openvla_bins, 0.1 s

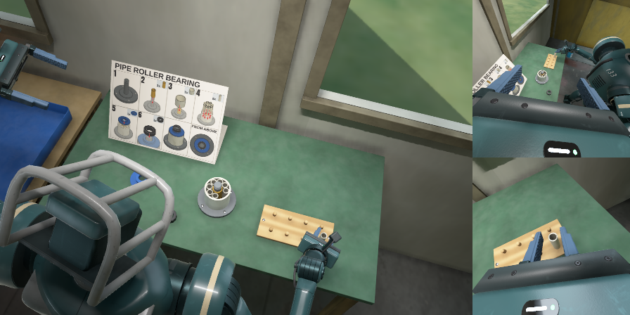R 276 242 1248, 38 -27 89, 86 46 -23, 34. L -422 -170 919, 88 33 33, -14 86 -49, 110. Base. Camera 1262, 7 -55 -83

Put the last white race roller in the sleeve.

129 130 134 128 129 130 81 128 128 128 128 128 128 255 128 128 128
